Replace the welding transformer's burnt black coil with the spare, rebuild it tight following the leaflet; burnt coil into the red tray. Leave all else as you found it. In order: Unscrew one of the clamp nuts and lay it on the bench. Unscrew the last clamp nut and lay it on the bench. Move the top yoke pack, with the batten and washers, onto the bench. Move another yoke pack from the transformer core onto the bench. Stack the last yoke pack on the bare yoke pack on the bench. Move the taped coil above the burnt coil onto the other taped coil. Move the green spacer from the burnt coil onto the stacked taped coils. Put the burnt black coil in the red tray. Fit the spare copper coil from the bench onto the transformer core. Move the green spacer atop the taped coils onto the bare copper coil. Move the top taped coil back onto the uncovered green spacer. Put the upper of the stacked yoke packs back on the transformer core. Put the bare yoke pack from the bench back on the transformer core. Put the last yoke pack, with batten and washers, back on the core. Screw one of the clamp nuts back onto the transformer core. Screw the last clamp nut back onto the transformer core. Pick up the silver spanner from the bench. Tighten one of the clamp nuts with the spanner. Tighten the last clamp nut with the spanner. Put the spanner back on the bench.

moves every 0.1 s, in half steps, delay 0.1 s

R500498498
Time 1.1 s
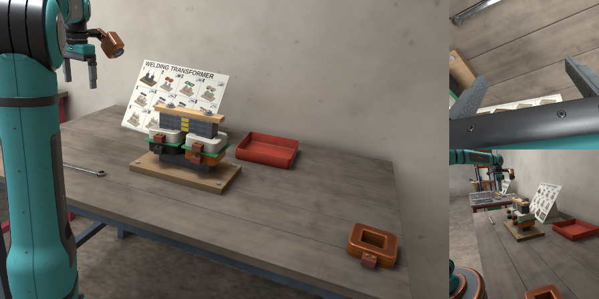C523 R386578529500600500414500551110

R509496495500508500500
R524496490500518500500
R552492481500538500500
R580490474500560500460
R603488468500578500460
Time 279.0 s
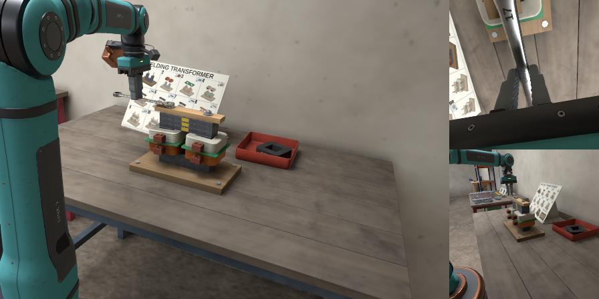C523 R434582517505600499465500406017

R522498538500544498500
R526496537502544498500
R528496535502544498500
R531496534502544498500
R533498532500544498500
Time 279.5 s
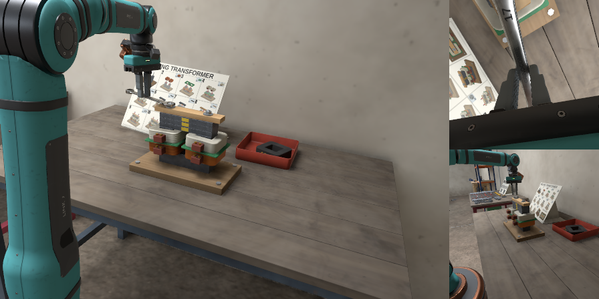C523 R439582527504600496433499426017

R536496529502544498500
R538496527502544498500
R540496525502544498500
R543496522502544498500
R545498520502544498500
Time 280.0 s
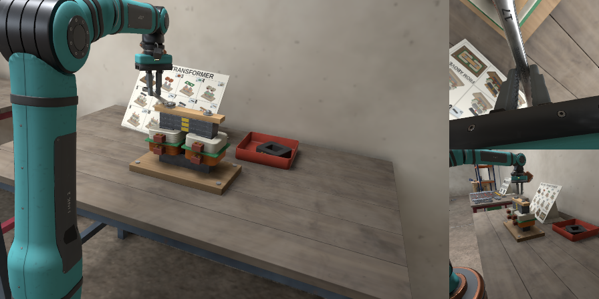C523 R446582533503600495414500449017

R546498516502546498500
R548498515502544498500
R549496511502544498500
R552496507502544498500
R550496505502546498500
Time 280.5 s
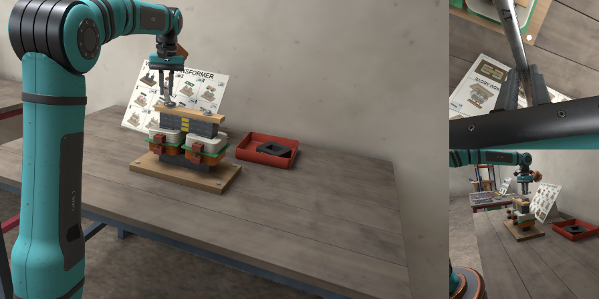C523 R455582537500600494402499481017

R553496501500546498500
R551496497501546496500
R552496493501544496500
R552496491501544496500
R551496487500544498500
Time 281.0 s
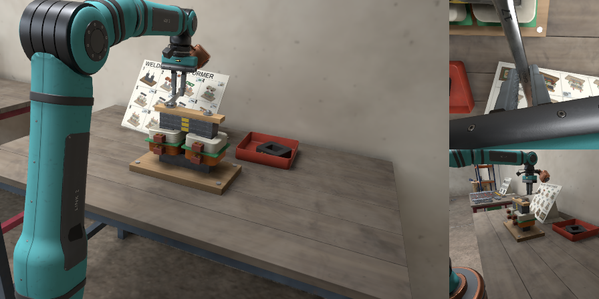C523 R465582537498600494401499516017

R552496483501546496500
R550496480501546496500
R551496477501546496500
R549496474501546496500
R548496470499546496500
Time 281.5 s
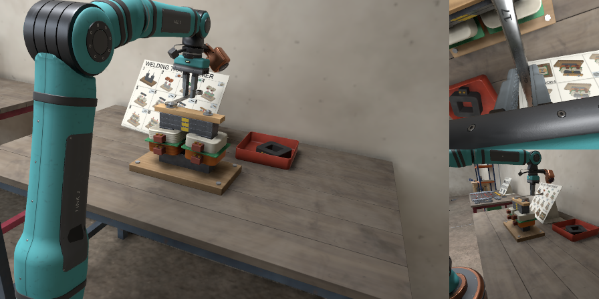C523 R475582534496600496414499551017

R544496467499546496500
R542496467499542496500
R531496473498530498500
hold
hold
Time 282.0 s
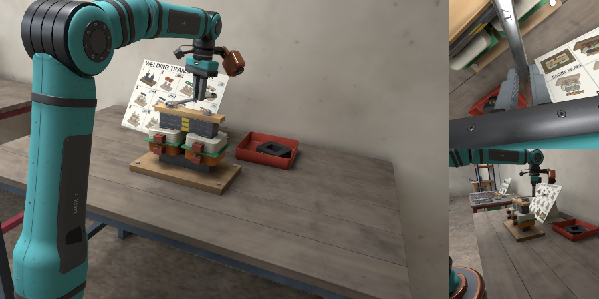C523 R482582530495600497431499573017

hold
R510496492499504496500
R512496490499506496500
R512496488499508496500
R515496486498508498500
R515496486498508498500
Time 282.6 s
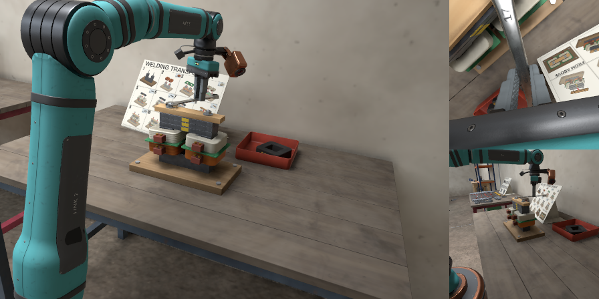C523 R483582529495600497434499575017

R515496486498510498500
R515496486499510496500
R515496486499510496500
R513496486499510496500
R513496486498510498500
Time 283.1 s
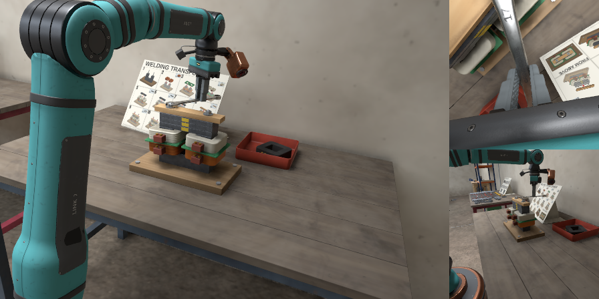C523 R484582528495600497438499578017

R513496486498510498500
R513496486498508498500
R513496484499510496500
R513496484499510496500
R513496484499510496500
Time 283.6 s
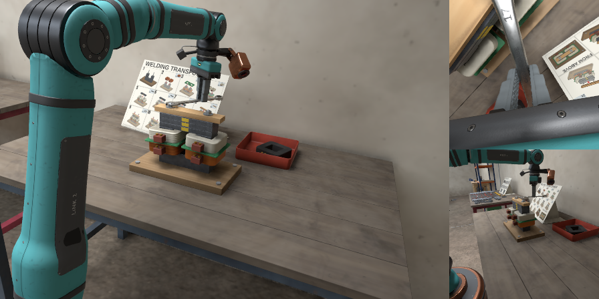C523 R485582527494600497442499582017

R500496498500498500500
hold
hold
hold
hold
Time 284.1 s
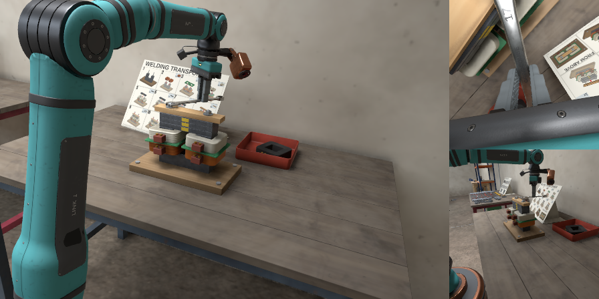C523 R485582526495600497443499582017

hold
R501496506500496498500
R501496514500492498500
R510496524500492498500
R517494527
R523480529
R526464523
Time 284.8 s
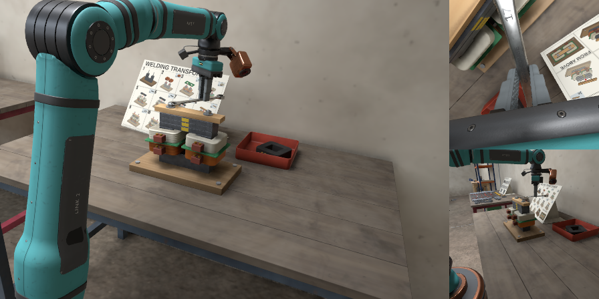C523 R487582530496600497439500580017

R535458506500504500500
R552462481500510500500
R577476453500518500500
R602488431500524500500
R616498419500526500500
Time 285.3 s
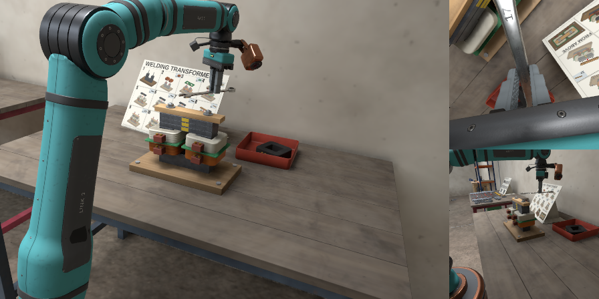C523 R497575530496600498444500583017

R618502419500528500500
R602508429498524498500
R579516443498520498500
R547526466
R522532481500506500500
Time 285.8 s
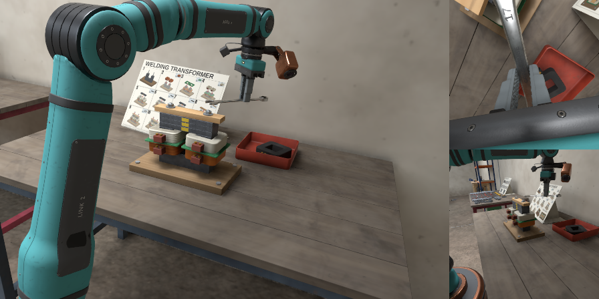C523 R520577514495600498461499592017

R505526495
hold
hold
hold
hold
hold
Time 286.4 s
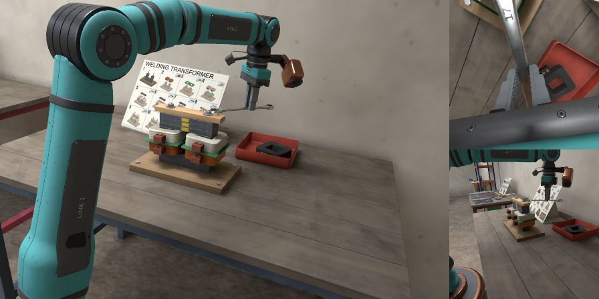C523 R523582512495600499463500593017

R498496500
R496496501
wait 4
R497498493
R494498491498500500500
R492496488
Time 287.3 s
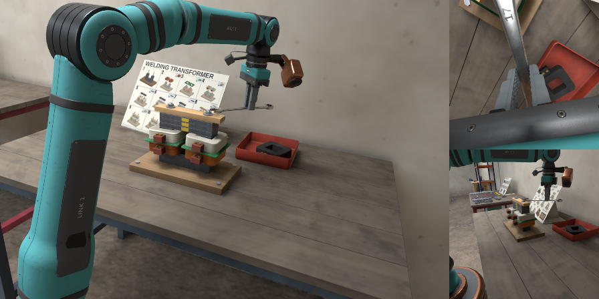C523 R523582512495600499463500593017

R491496492
R493496495
R493498495
R493498495
R491498492
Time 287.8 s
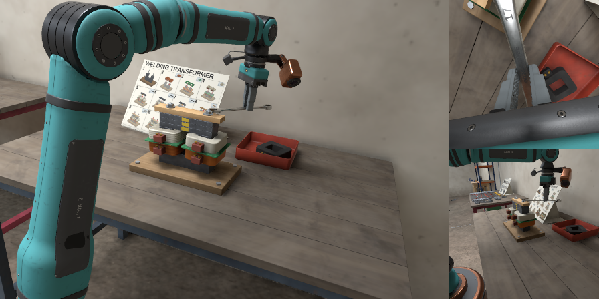C523 R522582511495600498463500593017

R487496492
R484496489
R480496488
R476498486
hold
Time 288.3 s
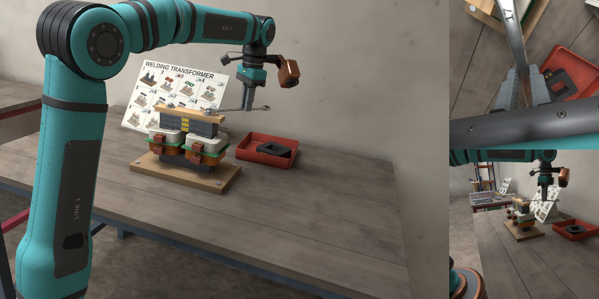C523 R519582509495600498463500593017

hold
hold
hold
hold
R503496484500518500500
R510498469500534500500
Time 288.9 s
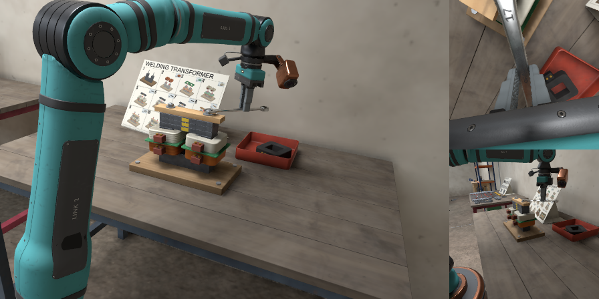C523 R519582508495600498465501594017

R512498455500546500500
R511498451500546500500
R507498450500546500500
R503496450500546498500
R499496449498546498500
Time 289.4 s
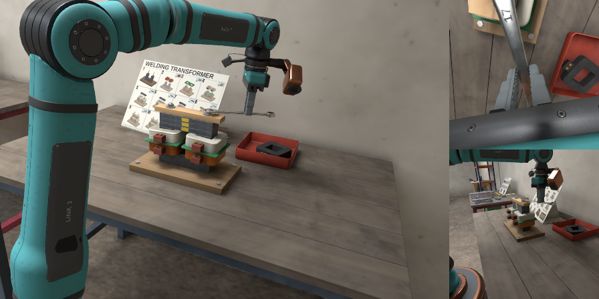C523 R521583499494600500496499600017

R497496451498544500500
R493496450498544500500
R489496449498546502500
R485496449498546500500
R482496450498546502500
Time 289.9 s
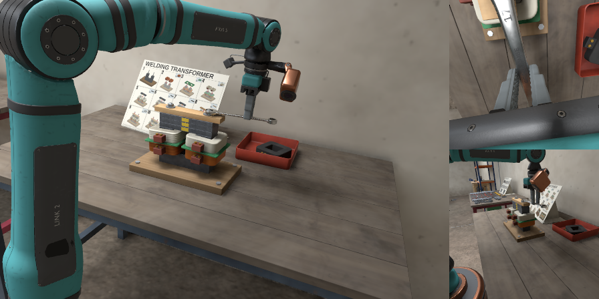C523 R521583489495600502530499595017

R478496451498546502500
R476496453498546502500
R473496457498546502500
R469496458498544502500
R467496460498544502500
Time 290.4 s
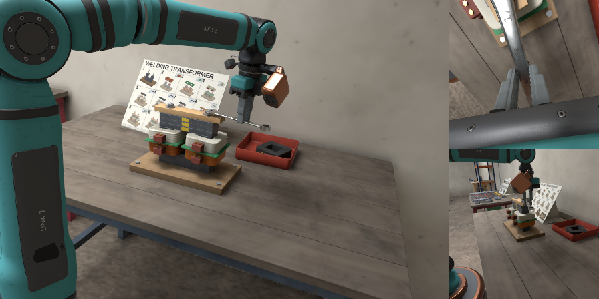C523 R516583479497600504564499577017

R463496459498546502500
R460496462498546502500
R457496466500546502500
R455496470500546502500
R452496471500546502500
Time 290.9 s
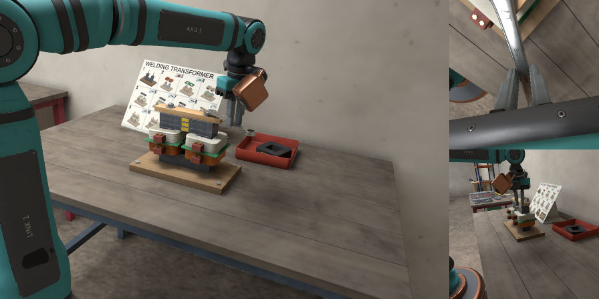C523 R508583472498600505586499550017

R452496475497546504500
R449496477497546504500
R449496481499546504500
R446496484499546504500
R445496488499548504500
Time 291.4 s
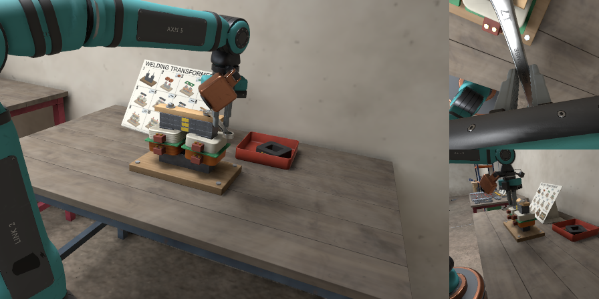C523 R500583468500600506598499521017

R447496491499544504500
R458496495499532504500
hold
hold
hold
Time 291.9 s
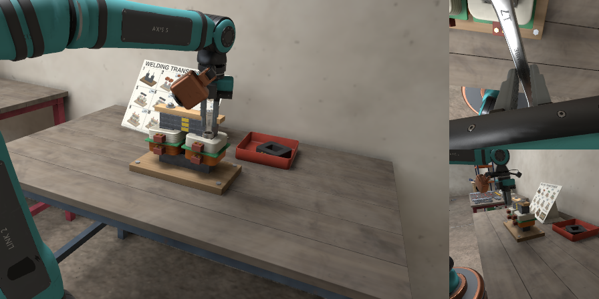C523 R493583467501600506600499498017

hold
R486496498500504502500
R484496499500508502500
R482496499500510502500
R482496499499510504500
R482496499499508504500
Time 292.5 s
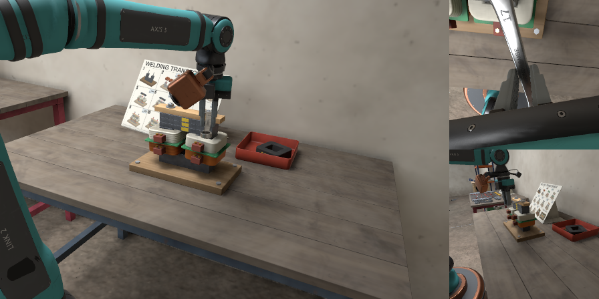C523 R492583467501600505600499494017

R482496499499508504500
R482496499500508502500
R482496499500510502500
R482496499500510502500
R482496501499510504500
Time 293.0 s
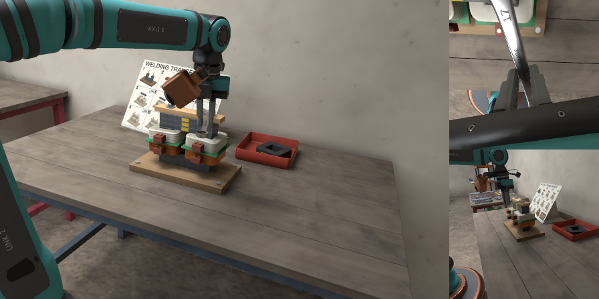C523 R491583467502600505599499489017

R482496501499508504500
R482496501499508504500
R482496501499508504500
R482496501499510504500
R482496501499510504500
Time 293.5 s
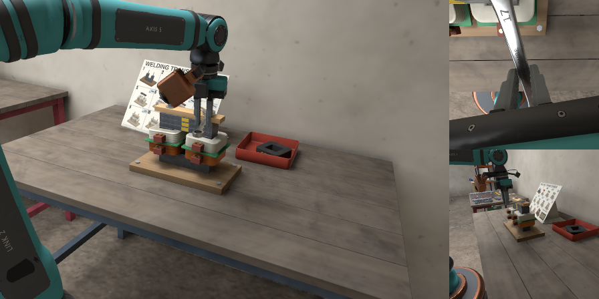C523 R489583467502600505599499484017

R482496501499510504500
R482496501502510502500
R482496501502508502500
R480496500502508502500
R479496502499508504500
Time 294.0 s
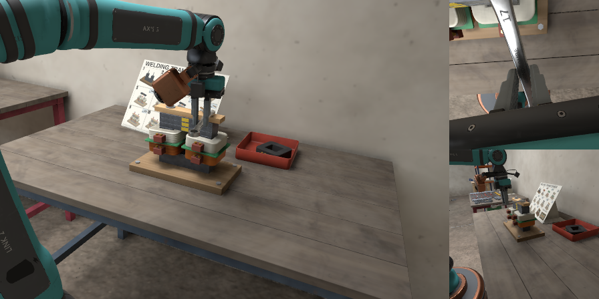C523 R487582467503600505597499477017

R479496502499510504500
R496496499500500500500
hold
hold
R496498499
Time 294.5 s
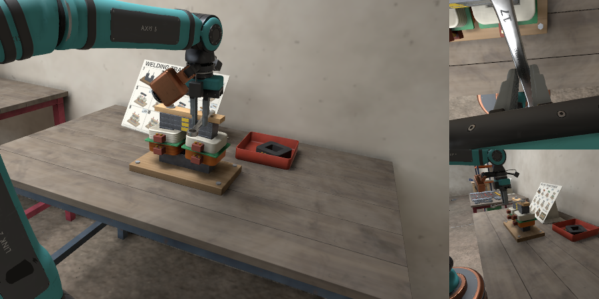C523 R487582467504600505597498477017

hold
hold
R500498498501494504500
R503498492501488506500
R505498481
R506496468500494502500
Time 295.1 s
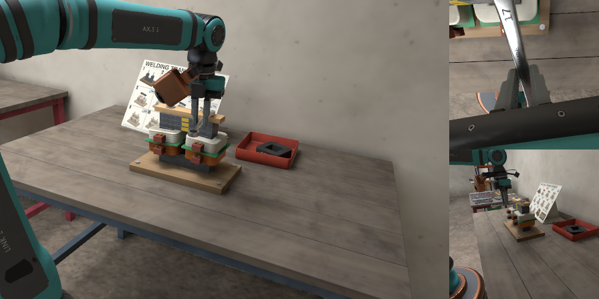C523 R488583466500600506598501483017

R503486460
R501474460
R491460472498496500500
R473456489498490500500
R443466512498478500500
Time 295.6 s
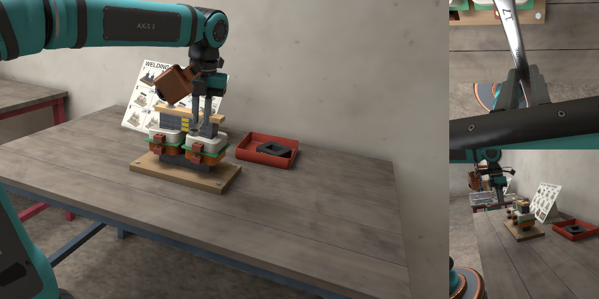C523 R487577459500600505599501485017

R414484527500470500500
R390502537500460500500
R379514542500456500500
R375524543500452502500
R375532543502452502500
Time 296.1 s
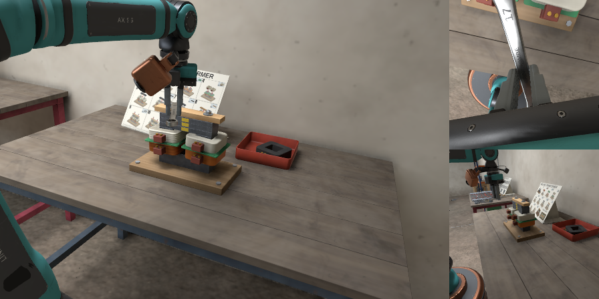C523 R467577466500600504599500511017

R377542543502452502500
R381548542502452502500
R385560541500452502500
R387566539500452502500
R392576536502452502500
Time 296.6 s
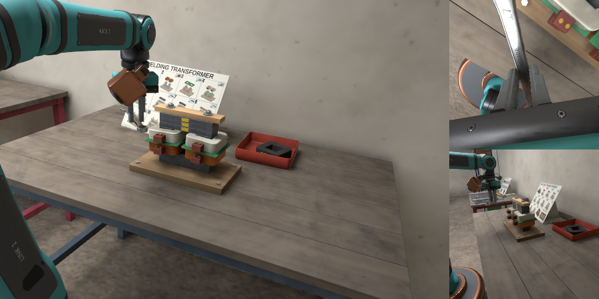C523 R438589477498600503587500549017

R396580534502452502500
R401584533502454502500
R401586533500454502500
R401588533502454502500
R401590533501454504500
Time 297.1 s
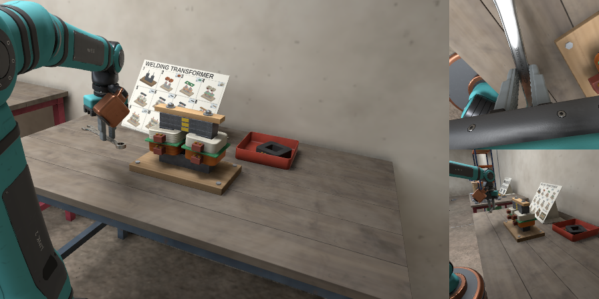C523 R418606484497600502567501575017

R403588534501454504500
R407588532502456502500
R426588526502466502500
R448586517502476502500
R474570508
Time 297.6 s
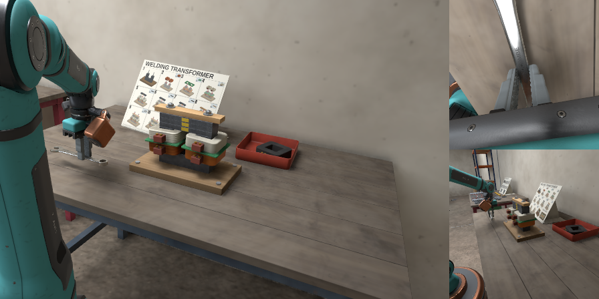C523 R397628491495600501538501592017

R489550502
R498524498
R500508498502500500523
hold
hold
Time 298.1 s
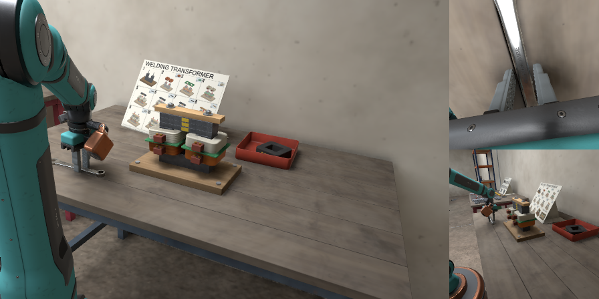C523 R396635492495600502536500593040

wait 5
R503498496
hold
R503498496
hold
hold
R500484498
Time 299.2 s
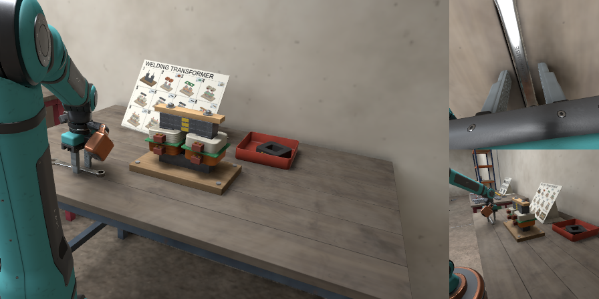C523 R396635492495600502536500593040

R500466498
R500438498
R500416498
R500396498
R500388498
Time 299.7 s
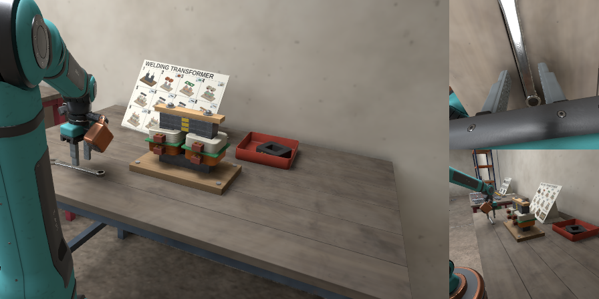C523 R396624492495600502536500593040

R500388498
R500398498
R500422498
R500446498
R500472500
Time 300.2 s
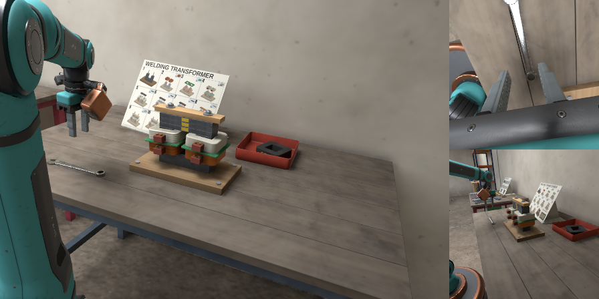C523 R396604492495600502536500593040

hold
hold
R500498498
hold
hold
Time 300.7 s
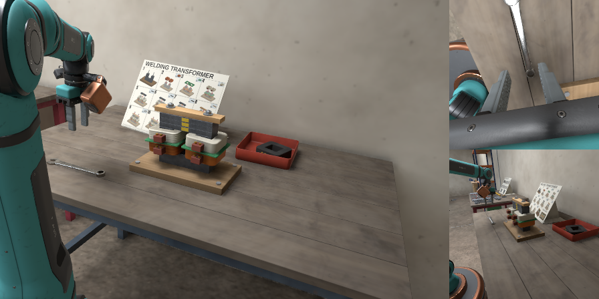C523 R396601492495600502536500593040

hold
hold
hold
hold
hold
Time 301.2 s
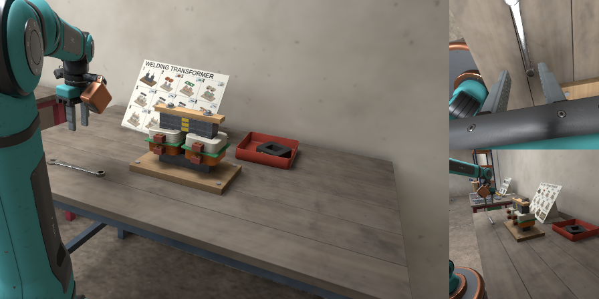C523 R396601492495600502536500593040

done
